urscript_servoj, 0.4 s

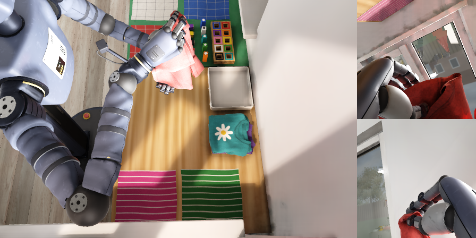R joints 101 51 -90 132 164 46 -29, 502 -10 1390, 46 88 -14, 62 -21 76, 0, tips 14 38 126, 24 50 126, 5 51 126, -10 43 56, -22 42 51. L joints 21 19 -33 75 137 -72 90, 486 0 1029, 8 -60 79, 22 79 57, 25, tips 15 -27 124, 21 -67 125, 4 -66 125, -13 -66 122, -28 -68 109. Torso joints 775. Base. Camera 487 -534 1985, 2 37 -93, 100 -3 1
servoj([1.7610, 0.8887, -1.5733, 2.3041, 2.8607, 0.8078, -0.5071]) # right
rq_move(255) # right
set_thumb([0.014, 0.038, 0.126]) # right
set_index([0.024, 0.050, 0.126]) # right
set_middle([0.005, 0.051, 0.126]) # right
set_ring([-0.010, 0.043, 0.056]) # right
set_little([-0.022, 0.042, 0.051]) # right
servoj([0.3630, 0.3348, -0.5839, 1.3156, 2.3866, -1.2569, 1.5680]) # left
rq_move(189) # left
set_thumb([0.015, -0.027, 0.124]) # left
set_index([0.021, -0.067, 0.125]) # left
set_middle([0.004, -0.066, 0.125]) # left
set_ring([-0.013, -0.066, 0.122]) # left
set_little([-0.028, -0.068, 0.109]) # left
set_torso([0.775])
set_base([0.000, 0.000, 0.0000])

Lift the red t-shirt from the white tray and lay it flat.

set_thumb([0.019, 0.075, 0.108]) # right
set_index([0.019, 0.033, 0.117]) # right
set_middle([0.005, 0.036, 0.117]) # right
set_ring([-0.010, 0.042, 0.056]) # right
set_little([-0.021, 0.041, 0.052]) # right
servoj([0.3638, 0.3335, -0.5842, 1.3128, 2.3862, -1.2571, 1.5674]) # left
rq_move(222) # left
set_thumb([0.015, -0.034, 0.124]) # left
set_index([0.021, -0.061, 0.125]) # left
set_middle([0.004, -0.060, 0.125]) # left
set_ring([-0.013, -0.058, 0.122]) # left
set_little([-0.028, -0.060, 0.109]) # left
